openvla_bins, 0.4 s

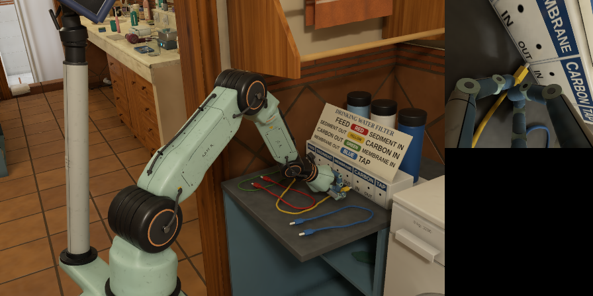R 390 134 1460, 75 36 55, 63 -14 -77, 12, tips 0 -15 143, -8 -4 132, -16 10 146. Base. Camera 1487, -7 -91 -41

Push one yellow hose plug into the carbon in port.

126 121 125 128 126 127 26 128 126 130 128 128 128 128 128 128 128 128 128
